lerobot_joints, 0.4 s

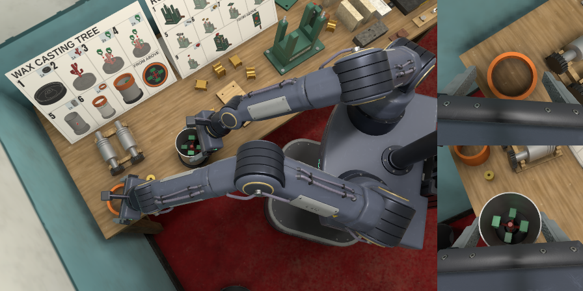R joints -58 66 -41 90 70 15 126, 568 110 917, 53 29 -80, 49 -87 1, 89. L joints -9 66 -42 65 44 20 149, 729 325 870, 58 11 -81, 18 -98 -1, 110. Torso joints 539. Base. Camera 399 347 1873, 9 -25 -96, -96 -27 -2
{"right_j1.pos": -57.9, "right_j2.pos": 65.9, "right_j3.pos": -40.9, "right_j4.pos": 90.1, "right_j5.pos": 69.5, "right_j6.pos": 14.9, "right_j7.pos": 125.8, "right_grip.pos": 81, "left_j1.pos": -9.4, "left_j2.pos": 65.9, "left_j3.pos": -42.3, "left_j4.pos": 65.5, "left_j5.pos": 44.3, "left_j6.pos": 19.7, "left_j7.pos": 148.9, "left_grip.pos": 100, "t1.pos": 538.6, "forward.pos": 0.0, "left.pos": 0.0, "turn_left.pos": 0.0}

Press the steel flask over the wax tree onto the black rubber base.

{"right_j1.pos": -54.2, "right_j2.pos": 63.9, "right_j3.pos": -36.8, "right_j4.pos": 90.0, "right_j5.pos": 69.1, "right_j6.pos": 15.0, "right_j7.pos": 118.9, "right_grip.pos": 72, "left_j1.pos": -9.5, "left_j2.pos": 65.8, "left_j3.pos": -42.3, "left_j4.pos": 65.5, "left_j5.pos": 44.3, "left_j6.pos": 19.7, "left_j7.pos": 148.9, "left_grip.pos": 100, "t1.pos": 537.8, "forward.pos": -0.1, "left.pos": 0.1, "turn_left.pos": 0.0}
